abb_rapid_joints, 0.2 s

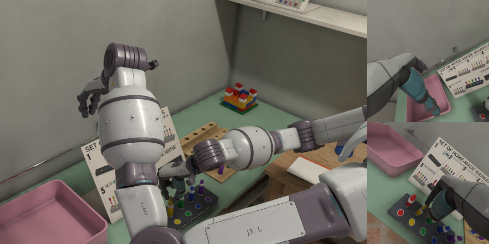R joints 58 14 -71 100 14 -86 65, 628 154 131, 0 0 -100, 99 12 0, 3, tips 21 40 153, 24 71 155, 9 55 79. L joints 67 44 -28 103 47 -96 29, 751 316 465, 0 0 -100, -100 0 0, 119, tips 22 14 152, 30 -130 154, 6 -130 154. Torso joints 541. Base. Camera 22 889 1050, 52 -67 -54, -77 -64 6
T_ROB_R: MoveAbsJ [58.3,14.2,-70.6,100.3,13.9,-85.6,65.3], vmax, fine, tool0;
T_ROB_R: g_MoveTo 2.6;
T_ROB_R: Set_thumb [20.5,40.1,153.0];
T_ROB_R: Set_index [24.3,71.0,155.0];
T_ROB_R: Set_middle [8.6,55.3,78.9];
T_ROB_L: MoveAbsJ [66.9,43.9,-27.9,103.4,46.7,-96.3,29.4], vmax, fine, tool0;
T_ROB_L: g_MoveTo 119.0;
T_ROB_L: Set_thumb [21.5,13.6,151.9];
T_ROB_L: Set_index [29.9,-129.6,153.6];
T_ROB_L: Set_middle [5.8,-130.1,154.5];
Set_torso [541.5];
Set_base [0.0,0.0,0.0];

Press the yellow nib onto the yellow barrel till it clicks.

T_ROB_R: MoveAbsJ [58.8,14.4,-71.1,100.4,14.4,-85.6,65.8], vmax, fine, tool0;
T_ROB_R: g_MoveTo 3.8;
T_ROB_R: Set_thumb [20.6,39.3,153.0];
T_ROB_R: Set_index [24.3,72.0,155.0];
T_ROB_L: MoveAbsJ [66.9,43.9,-27.8,103.4,46.7,-96.4,29.4], vmax, fine, tool0;
Set_base [0.1,-0.1,0.0];
